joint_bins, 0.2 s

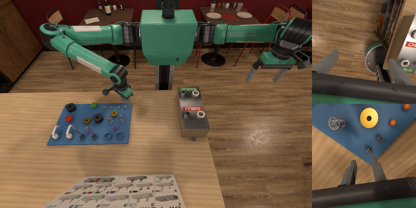R joints 118 56 -124 130 -85 72 -71, 438 -252 83, 0 1 -100, -65 -76 0, 33. L joints 118 67 -91 104 -72 111 -139, 501 399 317, 0 0 -100, 0 -100 0, 110. Torso joints 603. Base. Camera 987 -64 758, -62 -1 -79, -1 100 -1

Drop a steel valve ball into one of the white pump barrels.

120 136 128 130 117 130 126 75 127 128 128 128 128 127 128 255 129 128 128 128
